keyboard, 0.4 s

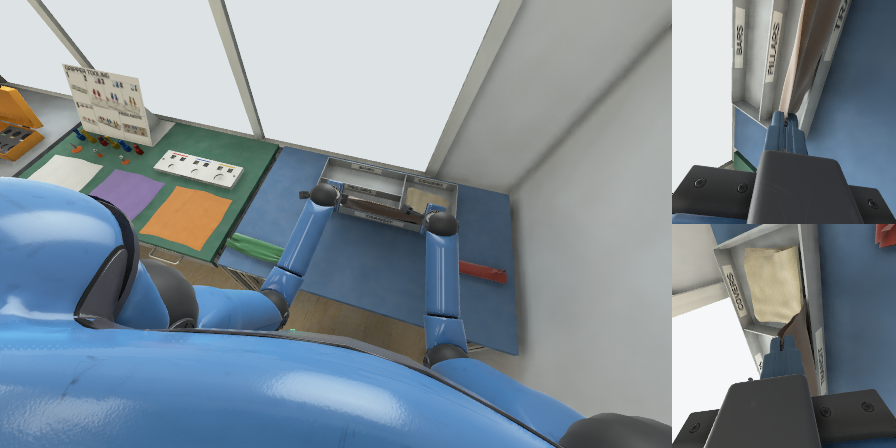R 308 728 460, 18 77 61, -22 64 -74, 3. L 9 726 551, 19 77 61, -22 64 -73, 3. Base. Camera 897, 0 86 51, 100 0 0

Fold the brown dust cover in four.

R> a8 f13 s26 i1 l1 x3 L> a8 f13 s27 i1 l1 x1
